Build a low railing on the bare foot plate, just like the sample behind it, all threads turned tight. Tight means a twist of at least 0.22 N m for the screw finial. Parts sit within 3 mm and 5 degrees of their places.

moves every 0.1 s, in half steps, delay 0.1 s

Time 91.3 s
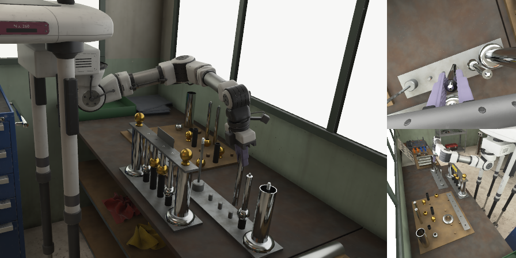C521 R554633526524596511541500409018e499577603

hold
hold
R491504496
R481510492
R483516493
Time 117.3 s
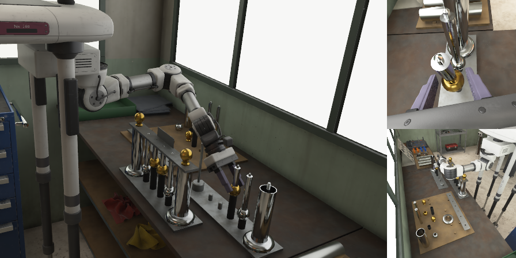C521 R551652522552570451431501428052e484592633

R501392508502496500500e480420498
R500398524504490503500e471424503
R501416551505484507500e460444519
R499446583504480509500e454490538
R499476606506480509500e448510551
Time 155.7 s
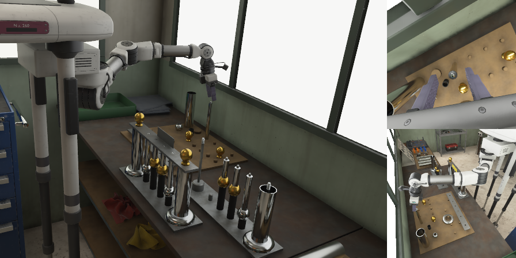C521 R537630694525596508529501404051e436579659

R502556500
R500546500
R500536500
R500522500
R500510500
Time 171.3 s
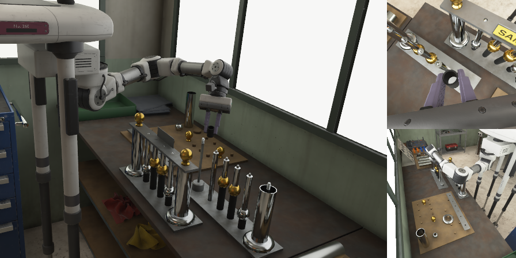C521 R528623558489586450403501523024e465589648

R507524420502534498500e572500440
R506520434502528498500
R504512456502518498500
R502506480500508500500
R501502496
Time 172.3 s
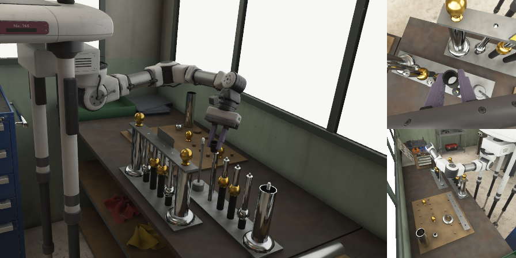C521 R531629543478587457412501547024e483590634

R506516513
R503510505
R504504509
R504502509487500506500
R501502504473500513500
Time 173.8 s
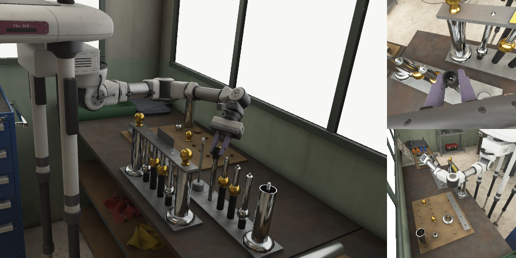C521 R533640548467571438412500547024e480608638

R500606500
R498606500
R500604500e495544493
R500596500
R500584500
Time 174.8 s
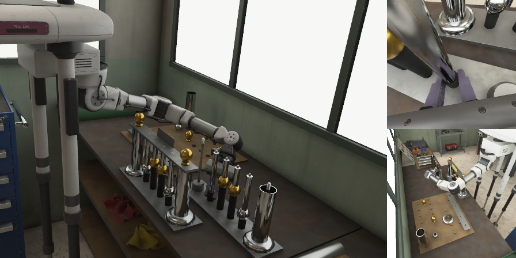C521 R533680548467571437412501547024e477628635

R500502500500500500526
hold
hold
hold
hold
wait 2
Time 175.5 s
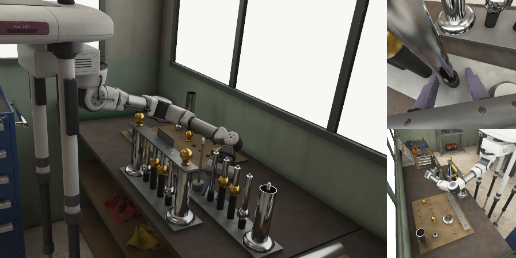C521 R533680548467571438412500547050e477629635

hold
R500478500
R500442500
R500412500
R500398500
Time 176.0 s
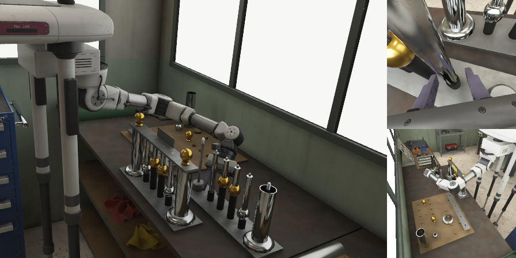C521 R533672548467571438412501547050e477626636

R500390500
R500388500
R500390500
R500392500e510442500
R498394510500496502500e496442509
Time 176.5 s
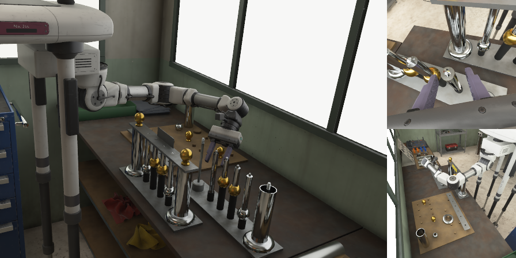C521 R533643548468571437412501547050e479613638

R497400528500486502500
R490424555500476500500
R483456582500474500500
R482484598500472500500
R481502604498472500500
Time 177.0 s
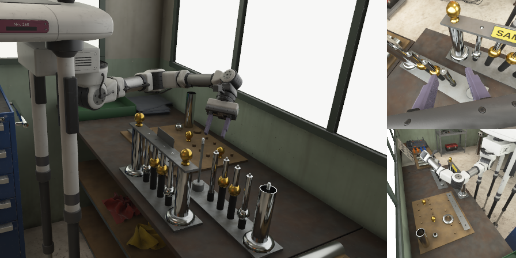C521 R531623561478571433405500531050e470601646

R481516604500472500500
R479526602500474500500e407514542
R479532602500474502500
R481534602500474502500
R481532602500472500500
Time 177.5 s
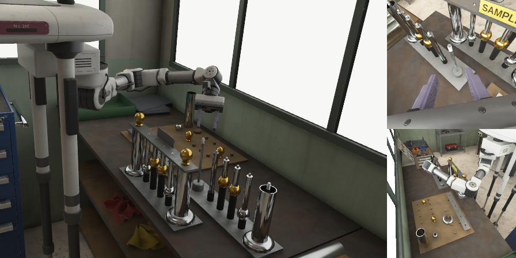C521 R525629589496571429400500506050e445605659

R479534602500472500500
R479534602502474500500
R481532602502474500500
R483532605500472500500
R481532604500472500500
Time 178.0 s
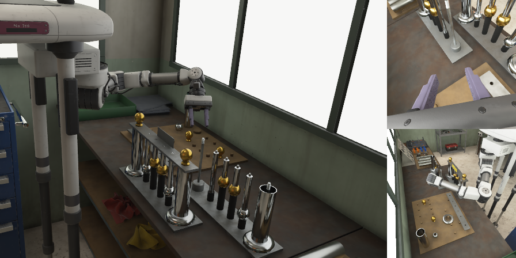C521 R520638616514571431402500481050e424611662

R481534604502472500500e441506499
R479532602502474500500
R479532604500474500500
R481532604500472500500
R481534604500472500500
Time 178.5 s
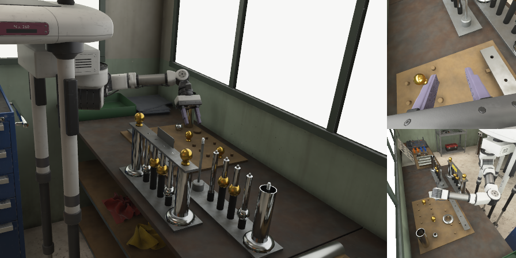C521 R515646644531570436410500457050e409615662

R481532604500472500500
R479532606502472500500
R479532606502472500500
R481532606500472500500
R481532606500472500500
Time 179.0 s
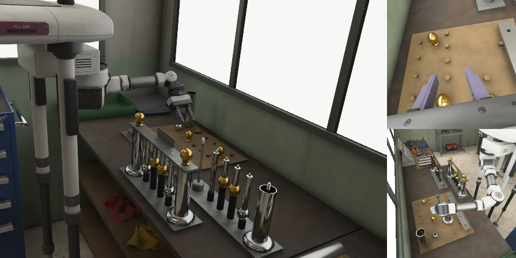C521 R509655672546571446424500435050e402618660

R479532606502472500500
R479534606502472500500
R479532604500474500500
R481532602500474500500
R483528592502476500500
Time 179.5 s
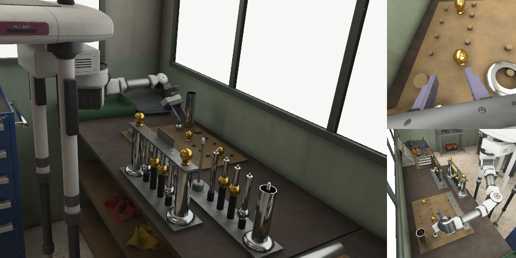C521 R503664701558570459442500419050e404621660

R486524577502480500500
R491514551500486500500
R496506524
R501502504502498500500
hold
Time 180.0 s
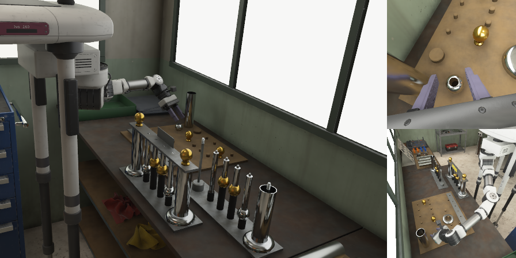C521 R501668715563570467453500412050e410621661

R500500500
R500516500500500500503
R500544500
R502560498
R502554500
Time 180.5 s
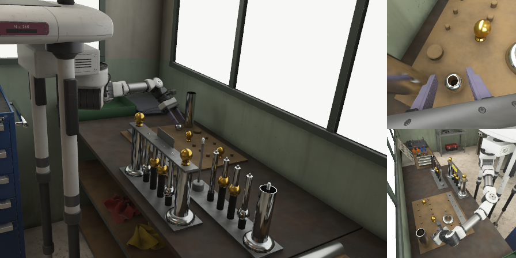C521 R501674715563571467453501412053e411623660

R500534500
R500516500
hold
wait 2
R498498500500500500460
R498500500500500500460
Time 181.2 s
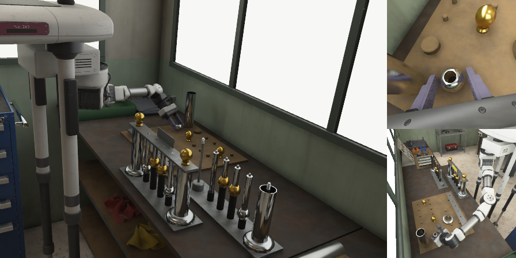C521 R501680715563571467453501412053e413626660

R500500500500500500460
hold
R500500500500500500460
R500500500500500500490
R500490500500500500490
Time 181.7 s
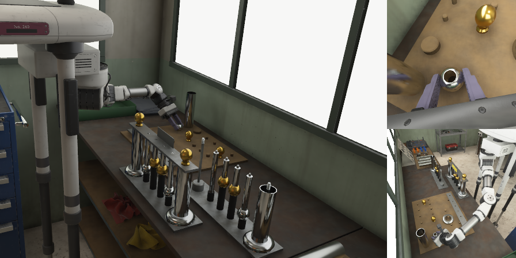C521 R501680715563571467453501412041e413626660

R500472500500500500490
R501446492500504500500
R502422476502512502500
R507420450501520504500e477456506
R512438421501524504500
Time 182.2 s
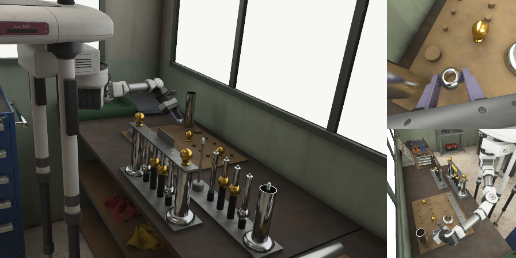C521 R501670713561571465450501413041e410622661

R516458401502526502500
R515466395502526502500
R518468393501528504500
R518468393501528504500
R517468395502528502500
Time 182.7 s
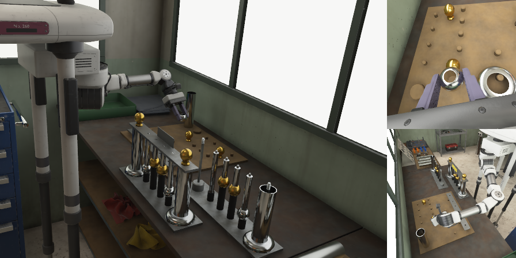C521 R505657688549575455432501427041e403616661

R517468395502526502500
R517468395504526503500
R517468395504526503500
R517468395504528503500
R517468395502528502500
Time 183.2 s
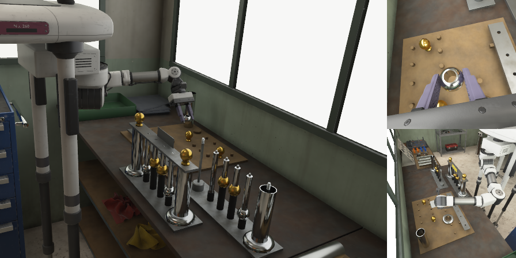C521 R510649660535577447416501446041e403612661

R517468397502526502500e533478506
R517470397504526501500e533470506
R517470397504526501500e540472505
R517468397504526501500e550480503
R516468399504526501500e555480502
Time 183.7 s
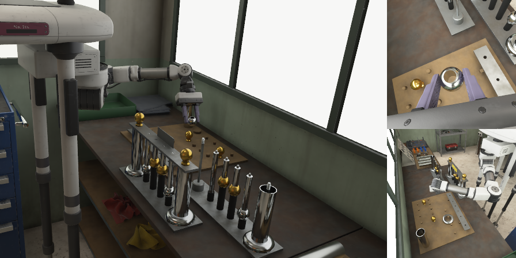C521 R514641632520580443405501468041e412606663

R517468397504526501500
R517468397504526501500
R517468397504526501500
R516468399504526501500
R518468400504526501500
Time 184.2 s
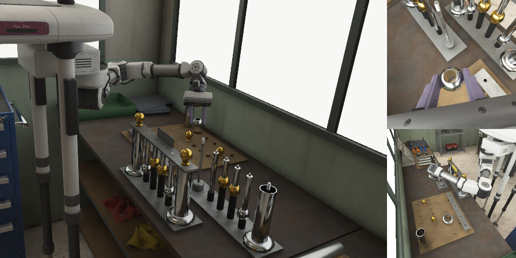C521 R519632605505582444400500492041e429599663

R518468400504526499500
R516470399504526499500
R516470399504526499500
R519472398502526500500
R519484398502526498500e590476451
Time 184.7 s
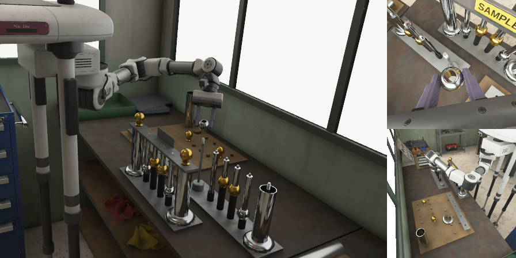C521 R523624578492585448401501516041e452592656

R519504398504526499500e587482447
R518518402504526499500e584490442
R517526406504524499500
R515524417503520496500
R512520433503518496500
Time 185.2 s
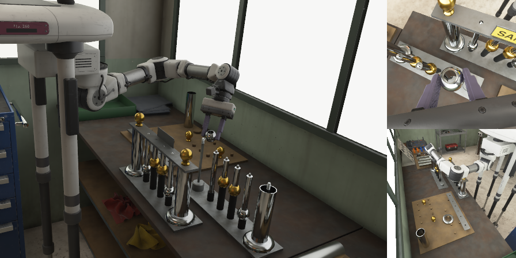C521 R528625551480587454408500539041e475588641

R508514457500512498500
R504506480
R501502496
hold
hold
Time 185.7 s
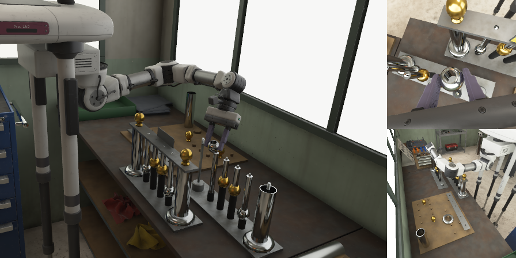C521 R530628541478587457412501547041e483589634

R512510523
R521520540
R516522533
R506516513
R503510505
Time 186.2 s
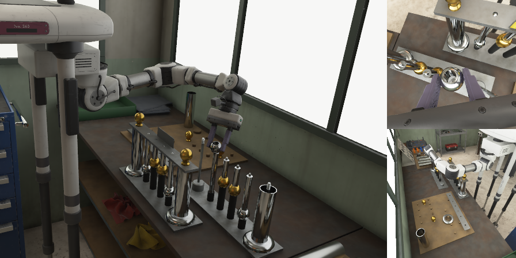C521 R533632546478587457412501547041e482592636

R504504509498500500500
R504502509486500508500
R501502504473500513500
R500506500468500517500
R500506500468500517500
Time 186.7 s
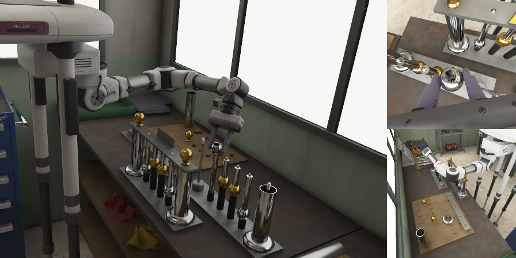C521 R533633548474582449412501547041e481598637

R500504500480500511500
R500502500
hold
hold
hold
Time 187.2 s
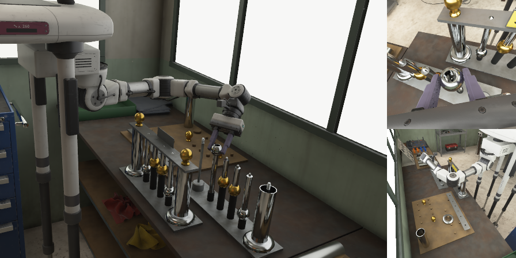C521 R533634548468571437412501547041e479606638

R500544500500500502500
R500588500
R500610500
R500610500
R498602500e492542497
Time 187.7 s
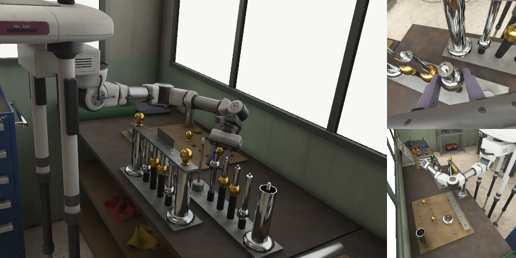C521 R533652548467570437412500547041e479614638

R500592500
R502570500
R500550500
R500526500
hold
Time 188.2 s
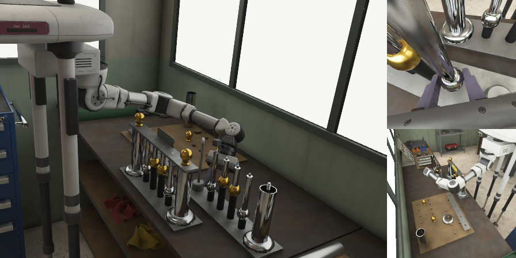C521 R533672548467571437412500547041e478624636

hold
R500504500500500498514
hold
hold
hold
hold
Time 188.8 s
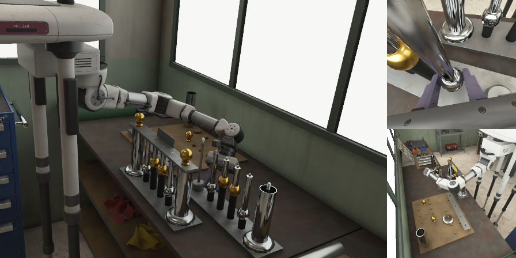C521 R533672548467571437412501547041e477624636

hold
R500476500
R502442500
R500412500
R500398500
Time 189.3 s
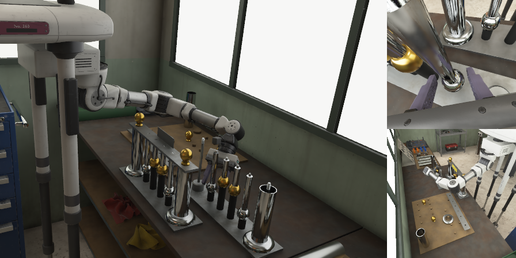C521 R533667548468571437412501547055e478622637

R500392500
R500390500
R499392504500496502500
R500394510500490502500
R499406530498480502500
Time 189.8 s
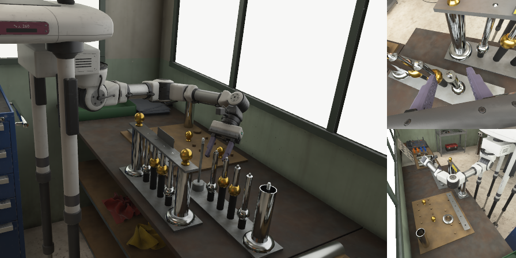C521 R533638548468571437411501546055e479608639

R495430562498472500500e442462550
R492460588498466500500
R489486602498464502500
R491500606498464502500
R490506608500466502500
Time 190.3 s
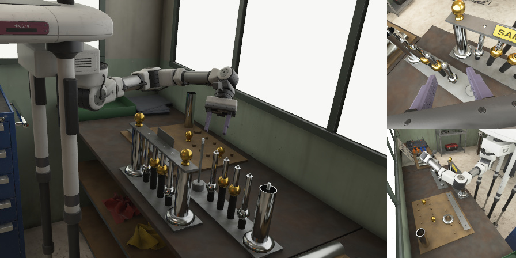C521 R532623565485570430402501522055e463601651

R491504606500466500500
R490504608498464500500
R490504608498464500500
R490506608500466500500
R492504608500466500500
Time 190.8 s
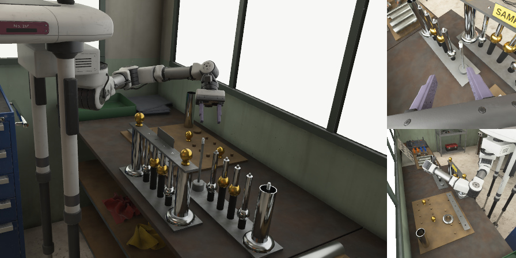C521 R529624594509569428401501489055e438604661

R492504610498466500500e425496511
R490504610498464500500e428498507
R490504610500464500500
R490504610500464500500
R490504610500466500500
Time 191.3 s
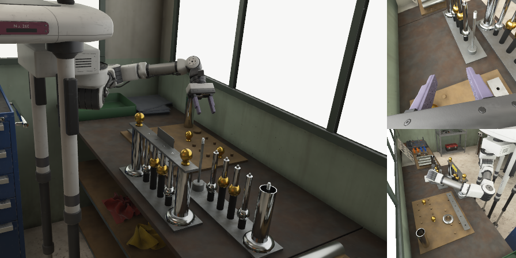C521 R527625624532568434409501458055e419605663

R490504612498466500500
R490504612498464500500
R490504612500464500500
R490504612500464500500
R490504612500464498500
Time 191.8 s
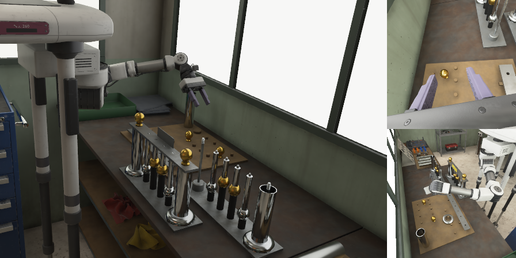C521 R524626654551567446428500431055e407606663

R488506612500466498500
R487506614500466500500
R487504614500464500500
R487502614500464498500e490490498
R487504614500464498500e496490499
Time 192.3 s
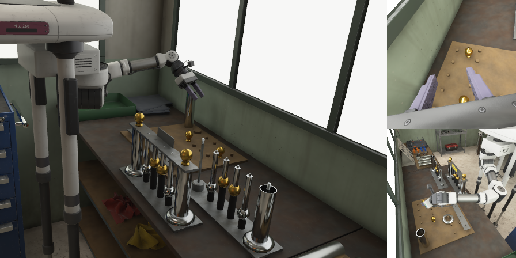C521 R521627684566566465453500412055e403605662

R487504614500464498500e502490500
R487506614500464498500
R487508614500464498500
R486512611500466500500
R488514599500468500500
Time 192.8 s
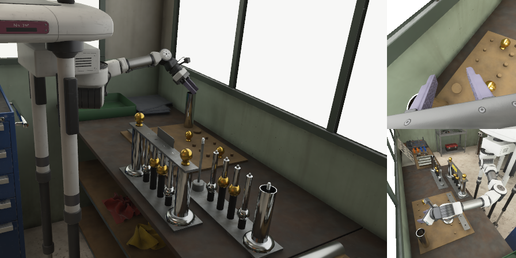C521 R517628714575565488484501401055e404603662

R491512582500474498500
R494508554502482500500
R498504524502492500500
R499500504
hold
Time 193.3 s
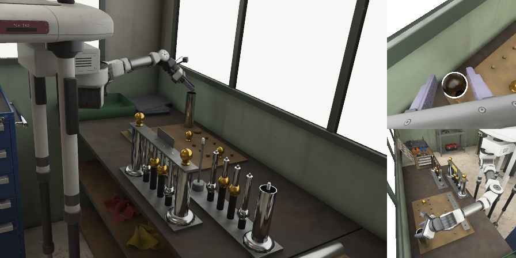C521 R515631732576565503503501400055e409603663

hold
R502528498500500500515
R502556498
R500568500
R500560500
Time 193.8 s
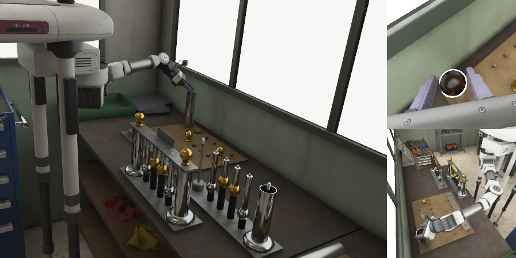C521 R515634732576565503503501400055e409606663

R500548500
R500534500
R500520500
hold
hold
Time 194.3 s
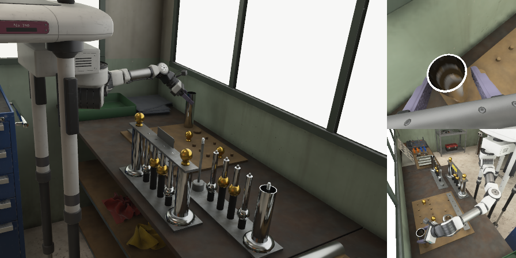C521 R515648732576565503503501400070e409612662

hold
R500500500500500500460
R500500500500500500460
R500500500500500500460
hold
R500500500500500500460
R500500500500500500490
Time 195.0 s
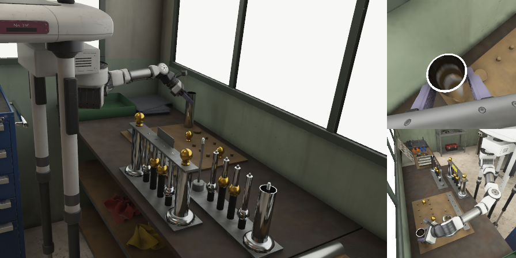C521 R515648732576565503503501400050e409612662

R500486500500500500490
R500466500500500500490
R500436488500502500500
R500414469500508500500
R502414443500512498500
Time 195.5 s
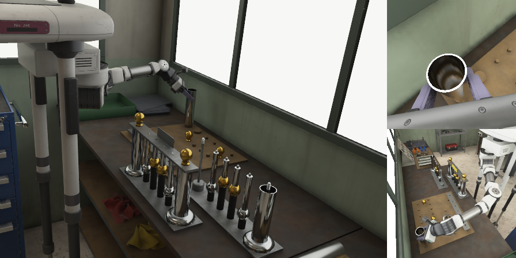C521 R515642731576565502503501400050e409609663

R505434418500516498500
R508454400500516498500
R507460394500516500500
R505460393500516500500
R505460393500518500500
